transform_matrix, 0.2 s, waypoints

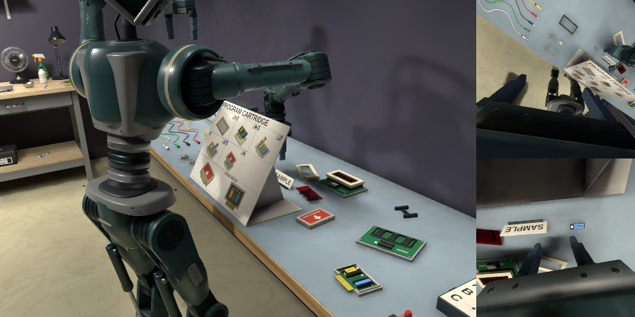R 469 -145 81, -1 -1 -100, 23 97 -1, 54. L 374 183 484, 0 0 -100, 0 -100 0, 110. Base. Camera -640 -963 585, 70 63 -35, 66 -75 -5
right matrix: -0.973 0.231 -0.009 0.469 0.231 0.973 -0.010 -0.145 0.006 -0.012 -1.000 0.081; gripper: 0.054
left matrix: 1.000 0.001 0.002 0.374 0.001 -1.000 0.000 0.183 0.002 0.000 -1.000 0.484; gripper: 0.110
base: 0.000 0.000 0.000

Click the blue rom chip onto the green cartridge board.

right matrix: -0.949 0.315 -0.010 0.479 0.315 0.949 -0.009 -0.102 0.006 -0.012 -1.000 0.056
left matrix: 1.000 0.002 0.001 0.374 0.002 -1.000 -0.001 0.184 0.001 0.001 -1.000 0.483
